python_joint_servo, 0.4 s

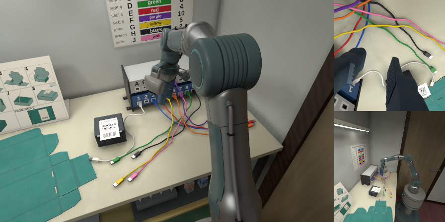R joints 0 23 89 12 70 -52, 581 52 169, -4 20 -98, -74 65 16, 38. Torso joints 35. Base. Camera -94 175 724, 73 -15 -67, -22 -97 -2
arm.servo_j([-0.006, 0.404, 1.554, 0.211, 1.229, -0.914])
arm.gripper.move(0.038)
torso.move(0.035)
base.move(0.000, 0.000, 0.000)

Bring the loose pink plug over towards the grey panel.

arm.servo_j([-0.105, 0.311, 1.707, 0.197, 1.208, -1.115])
